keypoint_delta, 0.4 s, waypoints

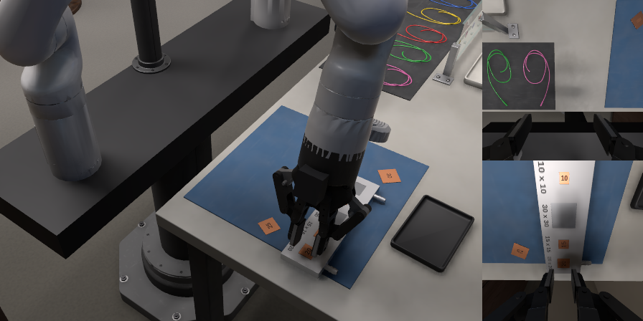R 91 553 443, -15 97 -21, 82 0 -57, 26. L 202 459 869, 0 100 0, -58 0 -82, 85. Camera 604, 0 69 73, 100 0 0

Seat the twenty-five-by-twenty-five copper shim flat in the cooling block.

R464499540494501532473501500 L500500500
